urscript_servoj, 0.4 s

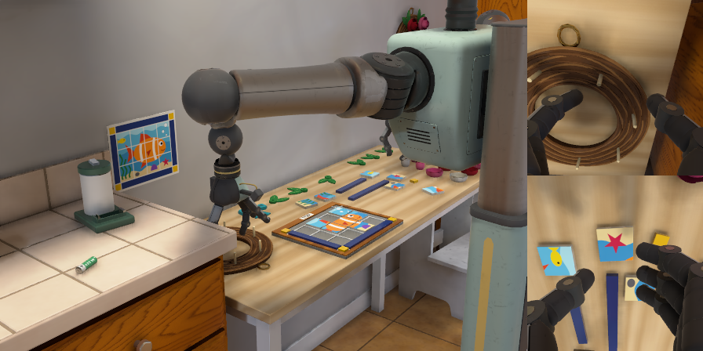R joints 107 59 -128 90 -66 9 -71, 529 -439 812, 1 1 -100, -98 -20 -1, 39, tips 0 -29 145, 23 28 146, 0 28 146, -23 27 146. L joints 109 78 -123 125 -75 -5 52, 379 385 821, 1 -1 -100, -12 99 -2, 60, tips 0 39 145, 23 -101 131, 0 -38 147, -23 -102 129. Torso joints 671. Base. Camera -686 1192 1410, 72 -62 -32, -66 -75 -3
servoj([1.8724, 1.0230, -2.2336, 1.5676, -1.1495, 0.1571, -1.2424]) # right
rq_move(176) # right
set_thumb([0.000, -0.029, 0.145]) # right
set_index([0.023, 0.028, 0.146]) # right
set_middle([0.000, 0.028, 0.146]) # right
set_ring([-0.023, 0.027, 0.146]) # right
servoj([1.9054, 1.3594, -2.1417, 2.1840, -1.3125, -0.0802, 0.9090]) # left
rq_move(134) # left
set_thumb([0.000, 0.039, 0.145]) # left
set_index([0.023, -0.101, 0.131]) # left
set_middle([0.000, -0.038, 0.147]) # left
set_ring([-0.023, -0.102, 0.129]) # left
set_torso([0.671])
set_base([0.000, 0.000, 0.0000])

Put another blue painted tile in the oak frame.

servoj([1.6874, 1.0075, -2.1386, 1.5009, -1.0981, 0.0899, -1.2539]) # right
rq_move(175) # right
set_ring([-0.023, 0.028, 0.146]) # right
servoj([1.8953, 1.3568, -2.1481, 2.1786, -1.2988, -0.0889, 0.9045]) # left
set_thumb([0.000, 0.040, 0.145]) # left
set_index([0.023, -0.103, 0.128]) # left
set_torso([0.675])
set_base([0.000, 0.000, 0.0003])
